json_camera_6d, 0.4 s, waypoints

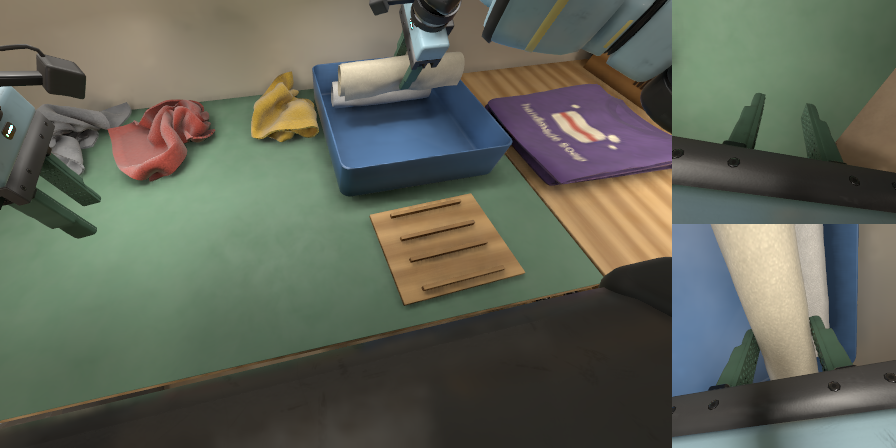R 137 -318 515, -9 10 99, -18 -98 8, 53. L -303 -15 299, -1 54 84, 37 79 -50, 40. Base. Head -12 58. Camera 394, 0 -53 -85
{"right": {"position": [0.137, -0.318, 0.515], "rotation": [-0.980, 0.166, -0.106, -0.176, -0.981, 0.083], "gripper": 0.053}, "left": {"position": [-0.303, -0.015, 0.299], "rotation": [0.930, -0.305, 0.204, 0.366, 0.786, -0.498], "gripper": 0.040}, "base": [0.000, 0.000, 0.000], "head": [-0.210, 1.011]}

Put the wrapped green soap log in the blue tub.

{"right": {"position": [0.129, -0.330, 0.558], "rotation": [-0.980, 0.166, -0.106, -0.175, -0.981, 0.079], "gripper": 0.049}, "left": {"position": [-0.303, -0.015, 0.299], "rotation": [0.930, -0.305, 0.203, 0.366, 0.786, -0.498], "gripper": 0.040}, "base": [0.000, 0.000, 0.000], "head": [-0.209, 1.010]}
